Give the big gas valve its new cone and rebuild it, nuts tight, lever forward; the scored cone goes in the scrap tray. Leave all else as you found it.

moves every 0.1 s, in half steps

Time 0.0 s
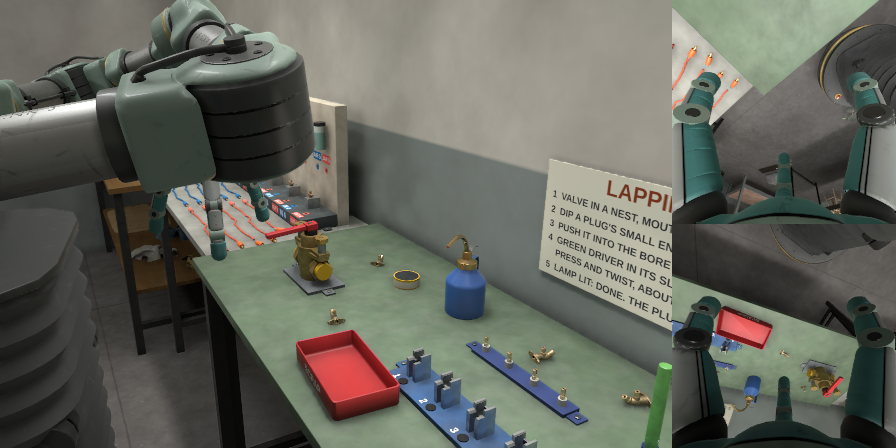C519 R459561421500600500472500596142t500418647i571541647m429541647e483515357 L434563517500600500528500404142t500582647i571459647m429459647e370526537

R499498497t500501500i499500500m501500500 L499496497
R506496496500494500500t500509500i492496500m508496500 L491496496
R516494494500484500500t500512500i490494500m510494500 L479496492
R540488491500464500500t500511500i491494500m509494500 L456498485
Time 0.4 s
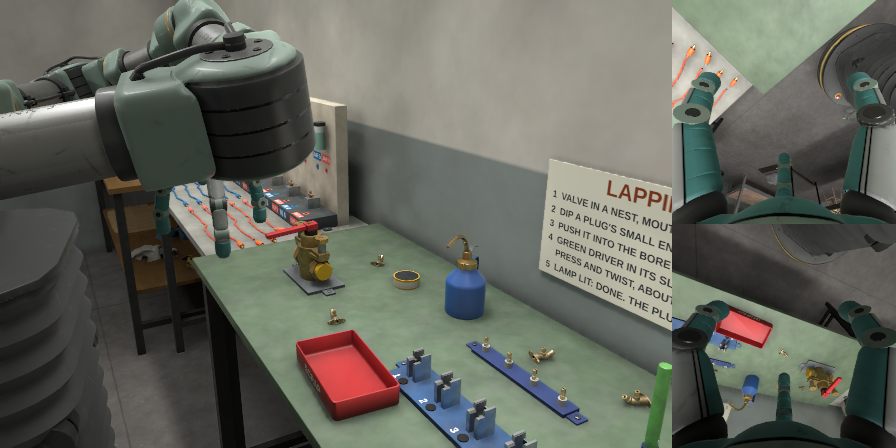C519 R461561421500600500468500595127t500429647i562536647m438536647e483515356 L433563517500600500528500404142t500582647i571459647m429459647e370526538

R564482487500440500500t500507499i491495499m509495499 L427498476
R588478483500420500500t500506500i491495500m509495500 L400498467
R600476482501410498500t500505500i491495500m509495500 L379496461
R591478482503416499500t500506500i490494500m510494500 L371496459
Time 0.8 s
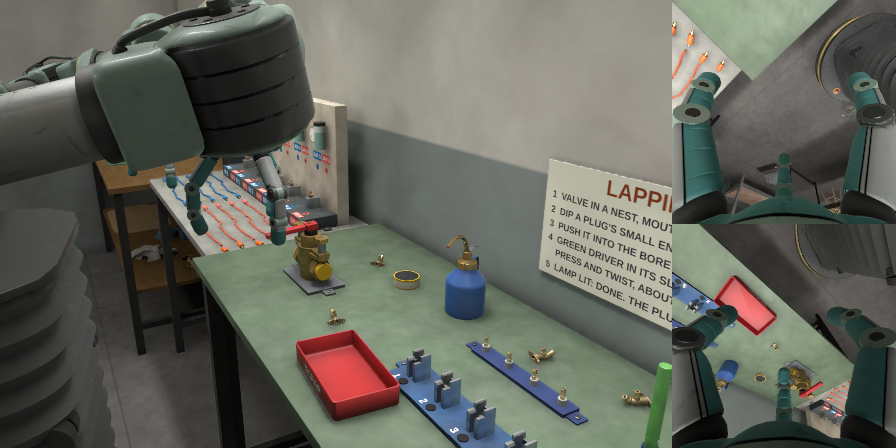C519 R474558419500600500433500574105t500436647i551530647m449530647e483509351 L418563512500600500528500404142t500582647i571459647m429459647e358526538

R571482486503434499500t500507500i490494500m510494500 L375496459
R545486491500456500500t500508500i490494500m510494500 L395498464
R523492494t500508500i490494500m510494500 L420498472
Rt500508500i490494500m510494500 L449498482
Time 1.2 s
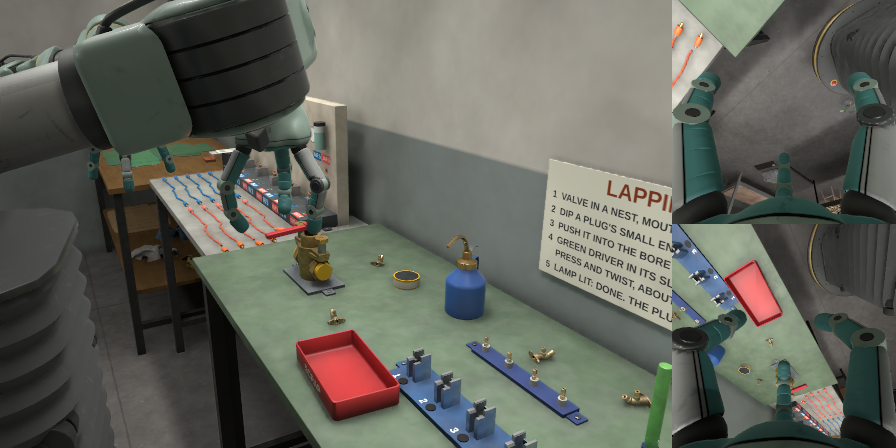C519 R481556418499600500417500556079t500446647i539522647m461522647e482505348 L402563508500600500528500404142t500582647i571459647m429459647e341524535

Rt500508500i490494500m510494500
R501498498t500509500i489494500m511494500
Rt500512500i494497500m506496500
Rt500512500i495497500m505497500
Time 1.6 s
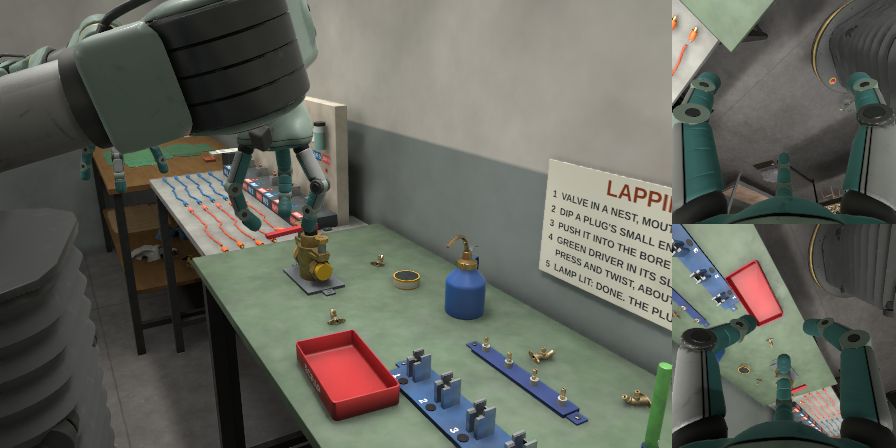C519 R482556418500600500417500556055t500459647i528517647m472516647e482505348 L400563507500600500528500404142t500582647i571459647m429459647e338524534

Rt500512500i496498500m504498500
Rt500504499i494496498m506497498
Rt500514495i480488491m520489491
R497498496t500503499i497498499m503498499
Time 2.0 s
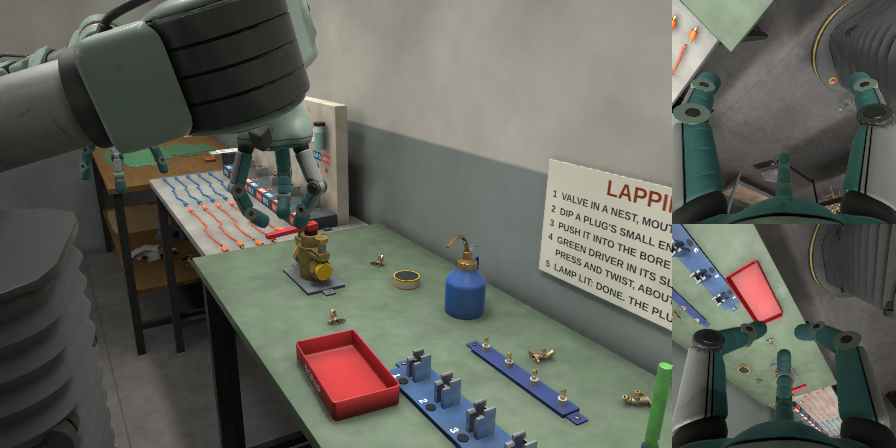C519 R482556418500600500417500556026t500473644i516509643m484509643e482505348 L400563507500600500528500404142t500582647i571459647m429459647e338524534

R495496496t500512497i488493495m512493495 L497494496
Rt500498502i510506504m490506504
Rt500497502
hold
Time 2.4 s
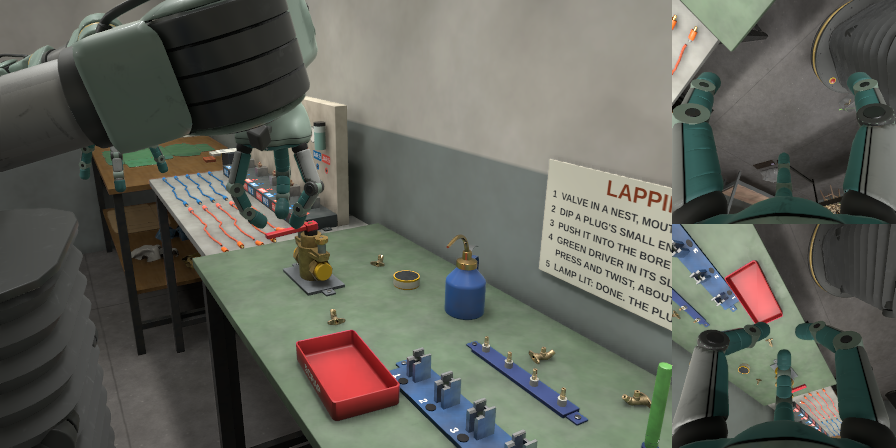C519 R481556418500600500417500556036t500472646i522513646m478513646e482505348 L400563507500600500528500404142t500582647i571459647m429459647e338524534

hold
hold
hold
B502503501
B506512505
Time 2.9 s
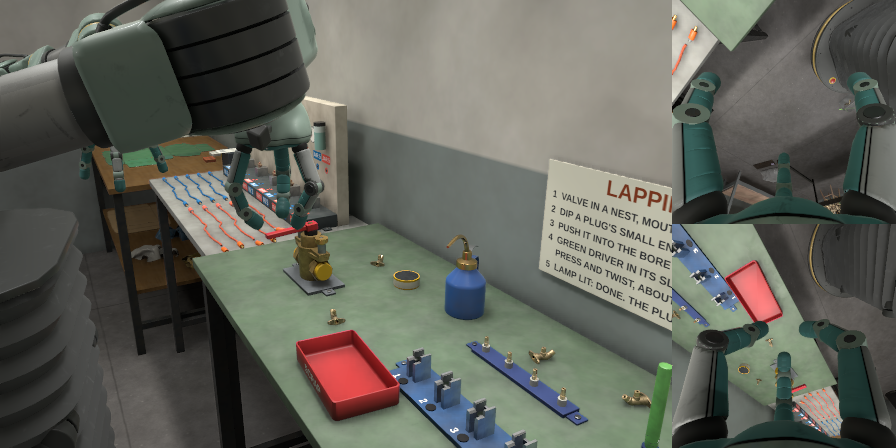C519 R481556418500600500417500556041t500471646i525514646m475514646e482505348 L400563507500600500528500404142t500582647i571459647m429459647e338524535

B511524510
B517537516
B522547520
B525554523
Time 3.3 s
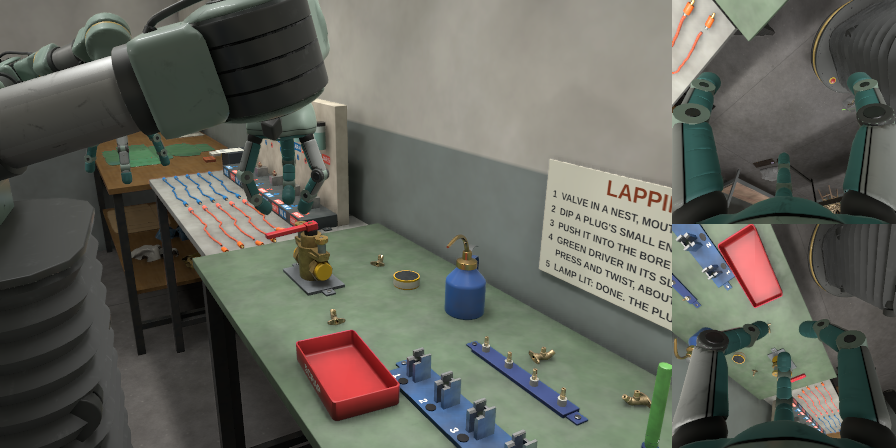C519 R483556437500600500415500552041t500471646i525514646m475514646e486505368 L397562523500600500532500405142t500582647i571459647m429459647e335524548

B527558524
B527560525
B527558524
B525554523
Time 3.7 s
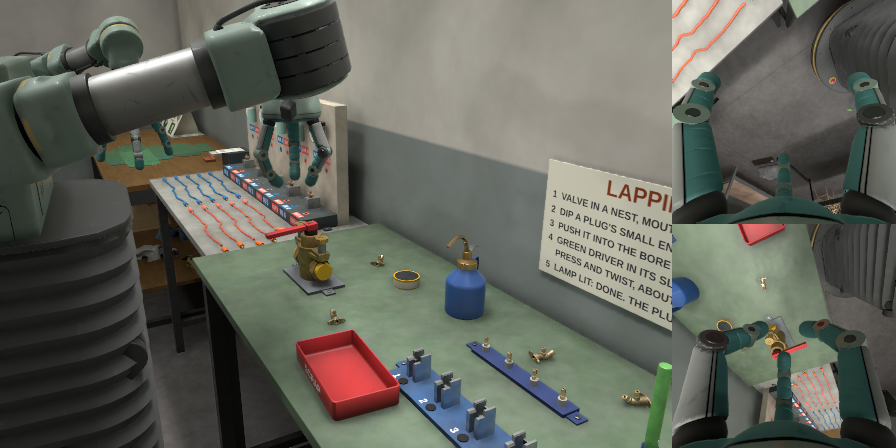C519 R483556472500600499411500546041t500471646i525514646m475515646e491505403 L391563552500600500539500408142t500582647i571459647m429459647e327524572

R499496493 B522547520
B517538516
B512526511
B506514506
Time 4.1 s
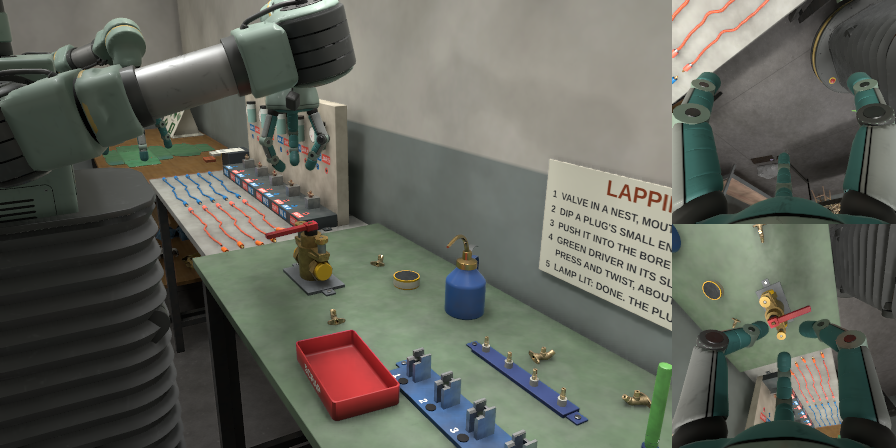C519 R481556496500600499409500542041t500471646i525514646m475515646e493505425 L386563571500600499543499410142t500582647i571459647m429459647e321524588

hold
hold
hold
hold
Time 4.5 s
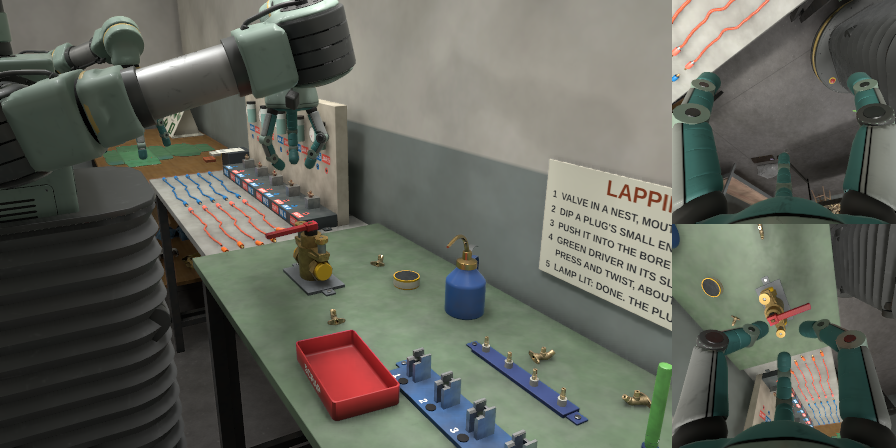C519 R481556495500600500409500542041t500471646i525514646m475515646e493505427 L386562570500600500543500410142t500582647i571459647m429459647e321524589

hold
hold
hold
hold
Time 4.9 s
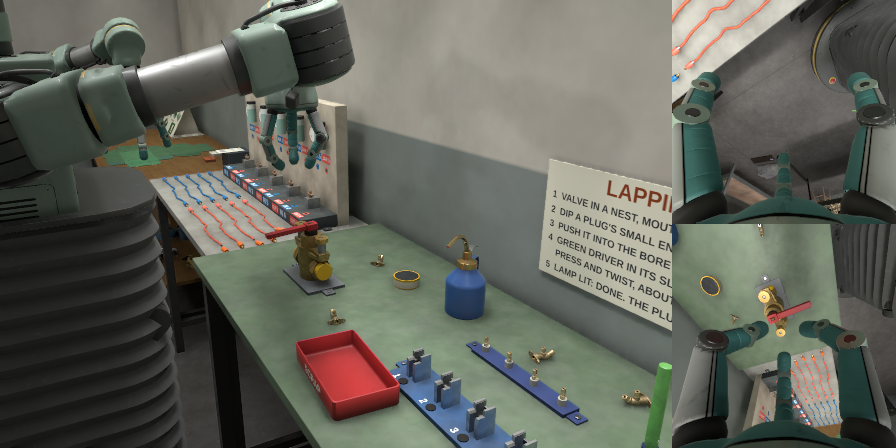C519 R481556497500600499409500541041t500471646i525514646m475515646e493505428 L386563572500600500543500410142t500582647i571459647m429459647e321524588

hold
hold
hold
R501502503500490500500
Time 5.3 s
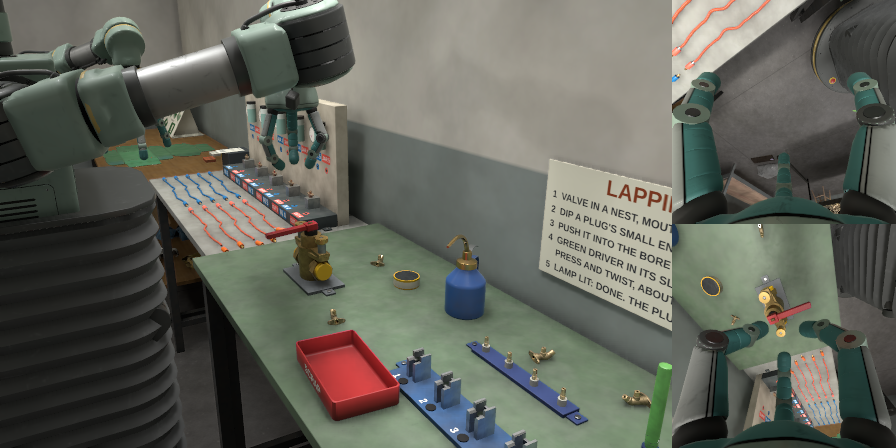C519 R481556497500600500409500542041t500471646i525514646m475515646e493505428 L386563571500600500543500410142t500582647i571459647m429459647e321524588

R505508509500476500500
R512520521500450500500
R516532532500426500500
R518546536500404500500
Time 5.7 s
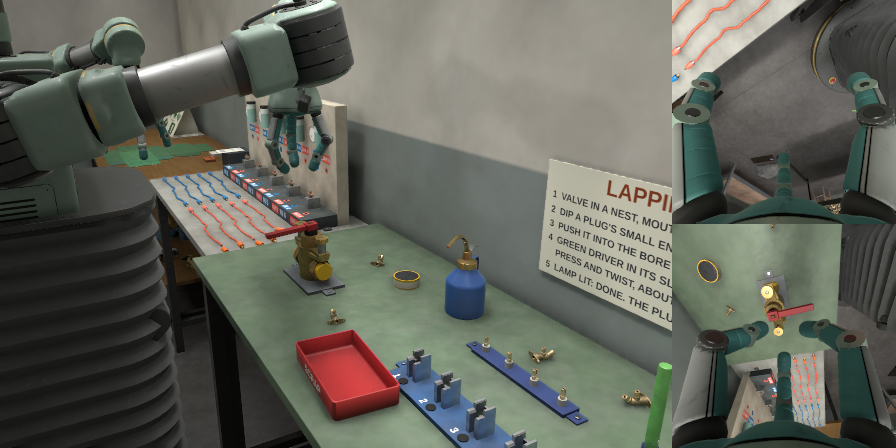C519 R482558499500600499402500522041t500471646i525514646m475515646e492505430 L386563571500600500543500410142t500582647i571459647m429459647e321524588

R516556532503394499500
R512564521503398499500
R506568510503412499500
R502562501500442500500
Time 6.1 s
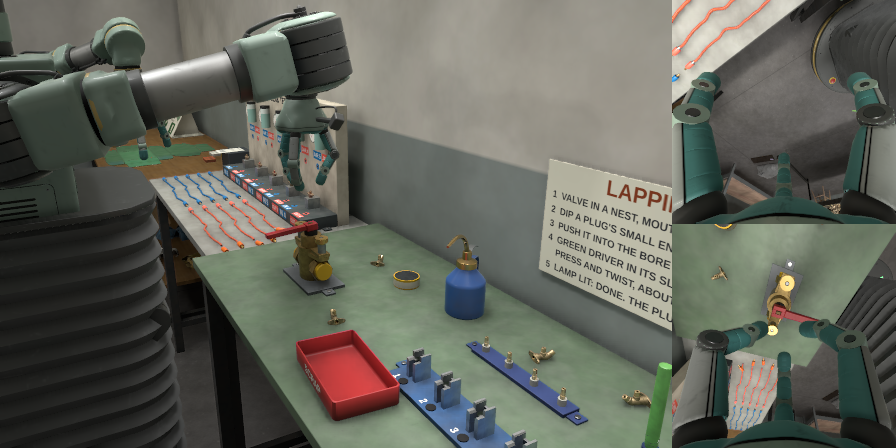C519 R485567504500600500403500474041t500471646i525514646m475515646e492509434 L386563572500600500543500410142t500582647i571459647m429459647e321524588

R499550497500468500500
R499530497
hold
hold
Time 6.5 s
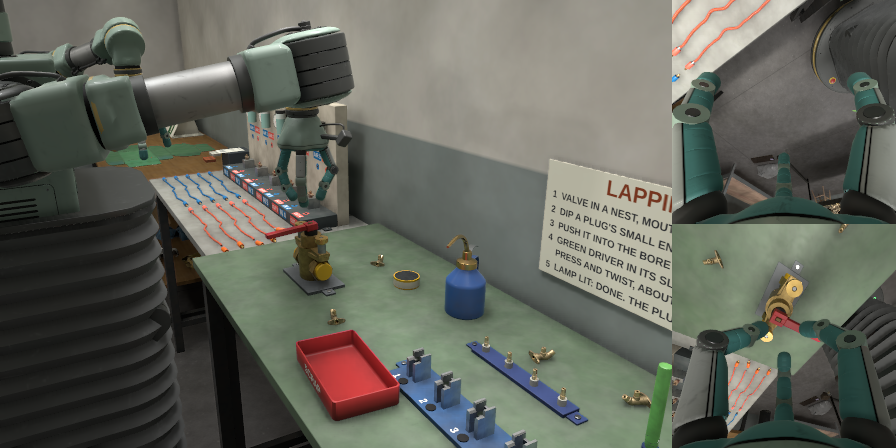C519 R485575504500600500410500456041t500471646i525514646m475515646e493512434 L386563571500600500543500410142t500582647i571459647m429459647e321524588

hold
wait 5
R498512499
R498528499
R498550499
